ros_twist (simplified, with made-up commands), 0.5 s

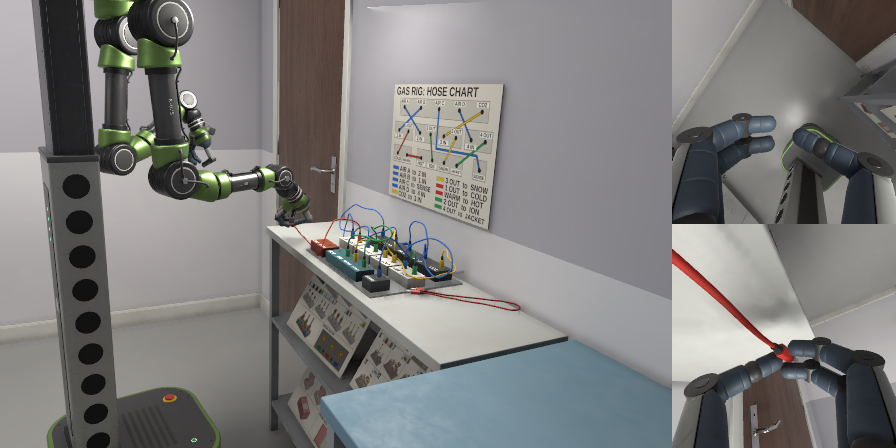R 539 -44 898, 19 60 -78, -87 47 14, 1, tips 0 -10 129, 12 12 131, -12 4 128. L 359 342 1057, 11 33 -94, 48 -84 -24, 16, tips 0 17 130, 12 -16 131, -12 -16 130. Base. Camera -283 -1559 1334, 54 81 -24, 84 -54 3

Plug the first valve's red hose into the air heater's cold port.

right_twist: {linear: {x: -0.004, y: -0.017, z: 0.009}, angular: {x: 0.00, y: 0.00, z: 0.00}}
right_gripper: {position: 0.000}
right_thumb: {thumb_x: 0.000, thumb_y: 0.000, thumb_z: 0.000}
right_index: {index_x: 0.000, index_y: 0.000, index_z: 0.000}
right_middle: {middle_x: 0.000, middle_y: 0.000, middle_z: 0.000}
left_twist: {linear: {x: 0.000, y: 0.000, z: 0.000}, angular: {x: 0.00, y: 0.00, z: 0.00}}
left_gripper: {position: 0.016}
left_thumb: {thumb_x: 0.000, thumb_y: 0.000, thumb_z: 0.000}
left_index: {index_x: 0.000, index_y: 0.000, index_z: 0.000}
left_middle: {middle_x: 0.000, middle_y: 0.000, middle_z: 0.000}
cmd_vel: {linear: {x: 0.000, y: 0.000}, angular: {z: 0.000}}
